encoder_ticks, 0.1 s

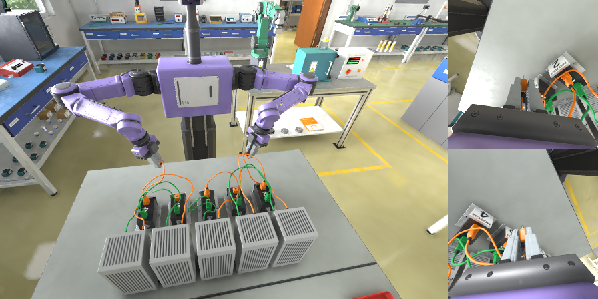R joints 90 77 84 134 -60 -85 23, 372 -199 168, 1 29 -96, -84 52 14, 15. L joints 84 77 92 134 -61 -88 17, 377 204 170, 3 -26 -96, 90 43 -9, 15. Torso joints 799. Base. Camera 1016 -43 787, -73 15 -66, 18 98 2
3075,2928,3009,3574,1365,1077,2307,15,3005,2925,3090,3569,1358,1042,2247,15,799,0,0,2048

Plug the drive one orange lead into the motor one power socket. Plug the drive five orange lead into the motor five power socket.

2945,2934,3027,3590,1193,1345,2127,0,2886,2926,3089,3589,1180,1343,2099,0,800,0,0,2048
